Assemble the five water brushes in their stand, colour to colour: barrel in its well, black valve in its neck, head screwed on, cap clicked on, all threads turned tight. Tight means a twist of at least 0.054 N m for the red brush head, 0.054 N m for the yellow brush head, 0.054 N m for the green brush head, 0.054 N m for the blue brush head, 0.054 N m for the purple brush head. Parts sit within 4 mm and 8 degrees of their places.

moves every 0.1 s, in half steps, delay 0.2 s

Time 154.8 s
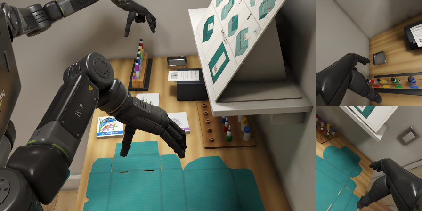C532 R494630424500600500600500509096t515488623i521606624m504606625r487607622l472604602e449593345 L479652640500600500407500463096t515512623i524399626m507395625r490460566l479461560e389620598

L506498486501496502500
L523500464499492504500
L535502448498490507500t500498501i500498500m500503500
L538502444498488509500
L536502444501486510500t500496501i500501500m500505500
L534502443503484510500i500501500m500501500
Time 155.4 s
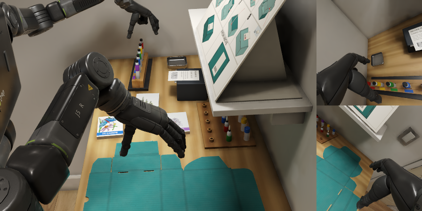C532 R494630424500600500600500509096t515488623i521606624m504606625r487607622l472604602e449593345 L482653634497600499409497459096t515512623i524398626m507394625r490460566l479461560e391620598

L533504439507482509500t500492502i500504501m500504500r500500498l500500498
L534504436508482508500t500495501i500504500m500504500r501500500l501500500
L535504434508480508500i500504500m500505500r500500501
L536506430510478506500i500503499m500505500r500500501l500500501
L537508425513476503500t500494499i500503499m500505500
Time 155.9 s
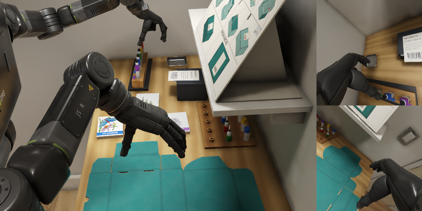C532 R494630424500600500600500509096t515488623i521606624m504606625r487607622l472604602e449593345 L491654620489599502416491446088t515504625i524402626m506400625r490460565l479461559e401623595

L537508425514478498500i500504500m500505500
L537510423512480492500t500493499i500506500m500505500
L533514424513482488500t500497500i500505500m500505500
L533518424515486481500t500495500i500505500m500505500
L531520427515492473500t500499500i500501500m500501500
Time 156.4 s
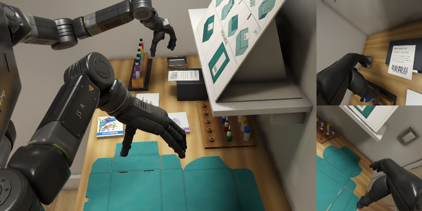C532 R494631424500600500600500509096t515488623i521606624m504606625r487607622l472604602e449593345 L502657599488599510430499428072t515496624i523409625m506409625r490460566l478461560e416633586

L527524432514498469500t500495500i500503500m500502500r500500499l501500499
L524526437513502465500t500499500m500502500r500499500l501500500
L524524443511506466500t500496500i500505500m500505500r500499500
L522524446511508464500t500496500i500505500m500505500r500500501
L523524448511510464500i500505500m500505500e479530483
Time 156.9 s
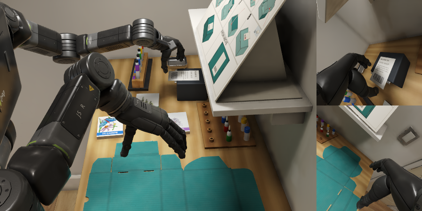C532 R494631424500600500600500509096t515488623i521606624m504606625r487607622l472604602e449593345 L510662583510597522436523426064t515492625i523413625m506413625r490460566l479461559e416641580

L523526450508510462500t500496500i500505500m500505500e480530481
L528526451506510463500t500496500i500505500m500505500e485530475
L531526450504510463500t500496500i500504500m500505500
L537524448501510468500t500496500i500505500m500505500
L542522449497510476500t500496500i500504500m500505500
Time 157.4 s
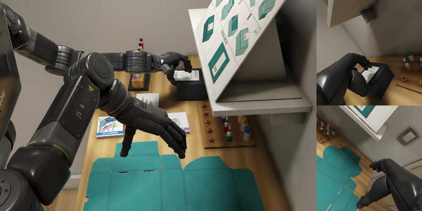C532 R494630424500600500600500509096t515488623i521606624m504606625r487607622l472604602e449593345 L519670569546585527444551435050t515486625i523422625m506421625r490460567l479461560e411652572

L550512450492506486500t500496500i500505500m500505500
L556506455487502497500t500496500i500504500m500504500
L559500460482498509500t500496500
L561496466476496519500i500501500r500500499e576484462
L560492471474494526500t501493499i500503500m500504499r500500497l500500498e583472462
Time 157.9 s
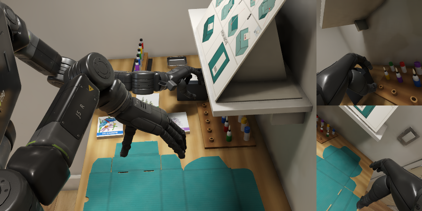C532 R494631424500600500600500509096t515488623i521606624m504606625r487607622l472604602e449593345 L532674556558579520448554434037t515481625i523428625m506428625r490460567l479461560e420656561

L556492478477494529500t500499500i501500500m500501500r500500499l499500500
L553494483478494527500t500499500l500500501
L544500488482496524500i500499500m500498500r500500501l500500501
L531500491488498516500t500501500m500499500
hold
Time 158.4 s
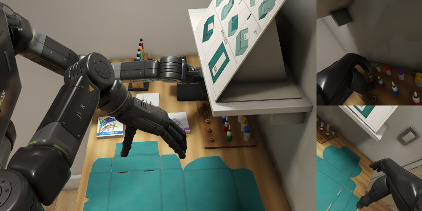C532 R494631424500600500600500509096t515488623i521606624m504606625r487607622l472604602e449593345 L546673549539592505443529423031t515477624i524430625m506430625r490460565l478461559e437649552

hold
hold
L499498502
hold
L498500501501500502500
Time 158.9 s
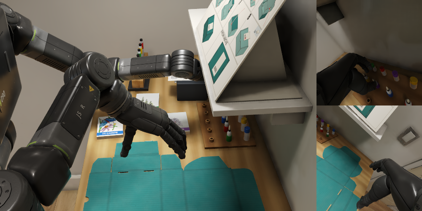C532 R494631424500600500600500509096t515488623i521606624m504606625r487607622l472604602e449593345 L550674548533594501442521422033t515478624i524429625m506429625r490460566l479461560e443646549

L498512501500500508500
L499524502499500517500
L501532502498500521500
L501532502500498523500
L502534501501500525500
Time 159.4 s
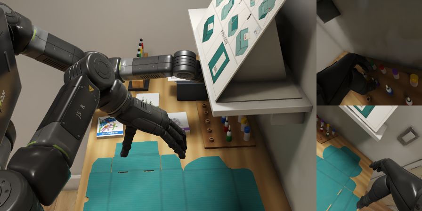C532 R494631424500600500600500509096t515488623i521606624m504606625r487607622l472604602e449593345 L549678548525597500440516422033t515478624i524429625m506429625r490460566l479461560e446644546

L502534501501500525500
L504532501500500521500
L502526501499500519500
L500514500499500513500
hold
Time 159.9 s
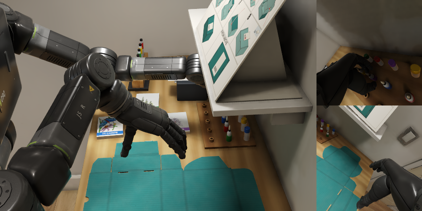C532 R494631424500600500600500509096t515488623i521606624m504606625r487607622l472604602e449593345 L550687548504600500438503421033t515478624i524429625m506429625r490460566l479461560e454636539

hold
Lt500497500i500502500m500502500
L497498503t500491500i500508500m500508500
Lt500488500i500512500m500512500
Lt500498500i500501500m500501500
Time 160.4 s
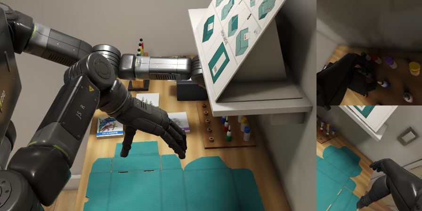C532 R494631424500600500600500509096t515488623i521606624m504606625r487607622l472604602e449593345 L550689548500600500438500421032t515477624i524430625m506430625r490460566l479461560e455635538

Lt500494499i500502499m500502499r500500498l500500498
Lt500497500i500503500m500503500r500500501l501500500
Lt500497500i500503500m500503500r500500501
Lt500497499i500503500m500502500r500499498l500500498
Lm500501499r500500497l500500497
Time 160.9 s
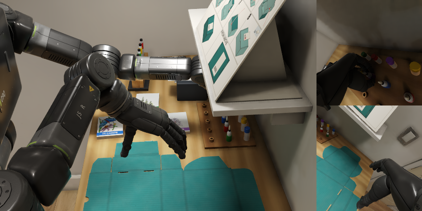C532 R494631424500600500600500509096t515488623i521606624m504606625r487607622l472604602e449593345 L550689548500600500438500421014t515467624i524438625m506438625r490460565l479461559e455635538

Lt500495498i499504499m500504499
Lr500500497l500500498
Ll500499498
Lm500502499r500499497
Li500502499l500499498
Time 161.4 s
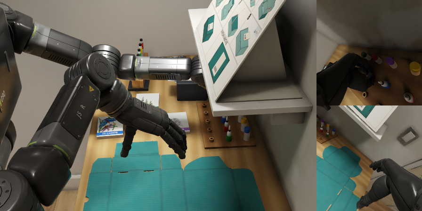C532 R494631424500600500600500509096t515488623i521606624m504606625r487607622l472604602e449593345 L550689548500600500438500421010t515466624i523440625m506440625r490460562l479461556e455635538

hold
hold
L497498503
hold
hold
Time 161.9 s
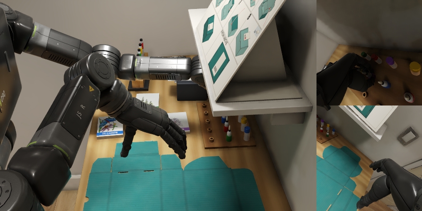C532 R494631424500600500600500509096t515488623i521606624m504606625r487607622l472604602e449593345 L550689548500600500438500421010t515466624i524440625m506440625r490459560l478460554e455635538

hold
L496486501500500492500
L492472502501500481500
L486466502501500475500
L480468504503500472500
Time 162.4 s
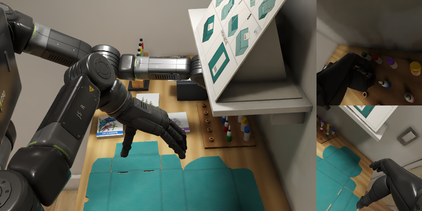C532 R494631424500600500600500509096t515488623i521606624m504606625r487607622l472604602e449593345 L550688548502600500438502421010t515466624i524440625m506440625r490459559l478460554e454637539

L466478505511500472500e445542542
L453490509518502474500
L444500514522502475500
L441500521522500475500
L435492527517500479500
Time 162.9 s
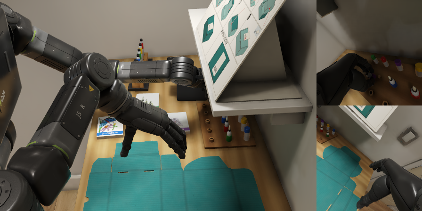C532 R494631424500600500600500509096t515488623i521606624m504606625r487607622l472604602e449593345 L542681550528596509441525423010t515466624i524440625m506440625r490459559l478460554e436650552

L424478534511500487500
L423462543500496500500
L420448549491494511500e453484561
L425444552482494518500e465472562
L426444556479494522500
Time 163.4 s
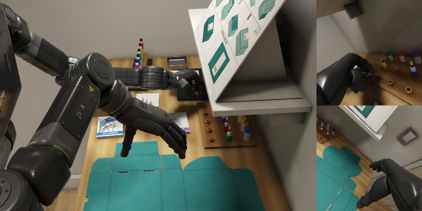C532 R494631424500600500600500509096t515488623i521606624m504606625r487607622l472604602e449593345 L526677558539590519445539426010t515466624i524440625m506440625r490459559l478460554e422654562

L427450558481492522500
L424456563486490518500
L425466567491488513500
L424472571494488510500
L425478573496486509500e440466546
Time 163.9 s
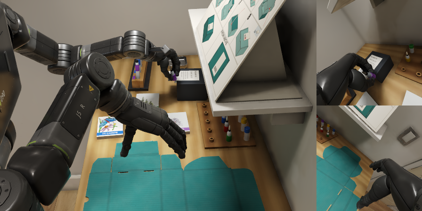C532 R494631424500600500600500509096t515488623i521606624m504606625r487607622l472604602e449593345 L507665572523597508446519418010t515466624i524440625m506440625r490459559l478460554e412647576

L427480573498484509500
L429480572497482511500
L434480567494480514500
L444482559492480517500
L455488548492484517500
